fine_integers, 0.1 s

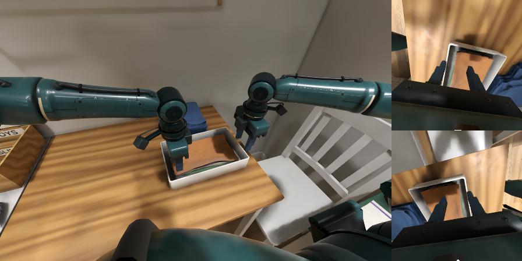R 408 -300 913, 5 -1 -100, -100 -2 -5, 48. L 403 -60 912, 5 0 -100, 100 1 5, 49. Base. Head -18 42. Camera 109 -26 1297, 71 -23 -67, -31 -95 0
40810,-29979,91263,-22194,21829,-558,4846,40325,-5991,91163,21794,22113,590,4919,0,0,0,-3145,7324

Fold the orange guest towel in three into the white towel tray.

40116,-31436,93562,-22165,21800,-679,5947,39545,-4475,93463,21737,22057,649,6019,-18,24,1,-3140,7324
